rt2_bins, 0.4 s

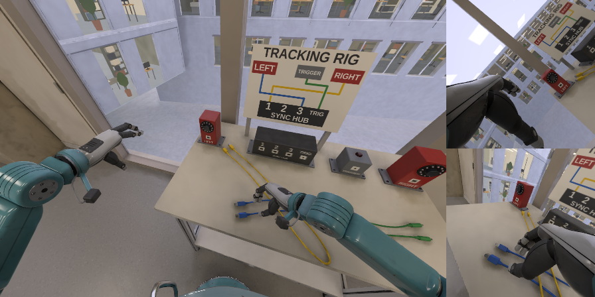R 353 -120 68, -4 37 -93, 99 12 0, 28, tips 15 25 124, 23 69 125, 6 69 125. L 468 287 218, 56 -10 -82, -76 32 -56, 96, tips 15 12 123, 21 -106 124, 4 -106 125. Base. Head 0 46. Camera 130 0 571, 70 0 -72, 0 -100 0

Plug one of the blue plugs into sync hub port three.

0 124 156 118 128 128 127 179 128 128 128 128 128 128 128 128 128 128 128 128 128 128 128 0 128 128 128 128 128 128 128 128 128 128 128 128 128 128
